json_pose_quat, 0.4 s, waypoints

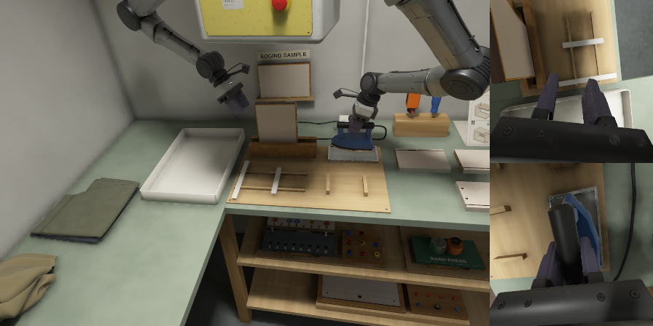R 303 -167 123, -13 32 -94, 98 21 -7, 25. L 130 186 258, -5 -56 -83, -100 9 0, 34. Base. Camera -798 -334 778, 70 41 -58, 42 -90 -13
{"right": {"position": [0.303, -0.167, 0.123], "rotation": [0.156, -0.623, -0.762, -0.084], "gripper": 0.025}, "left": {"position": [0.130, 0.186, 0.258], "rotation": [0.216, 0.646, -0.705, 0.199], "gripper": 0.034}, "base": [0.000, 0.000, 0.000]}

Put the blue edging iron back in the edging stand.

{"right": {"position": [0.303, -0.172, 0.089], "rotation": [0.156, -0.621, -0.763, -0.085], "gripper": 0.000}, "left": {"position": [0.130, 0.185, 0.258]}}
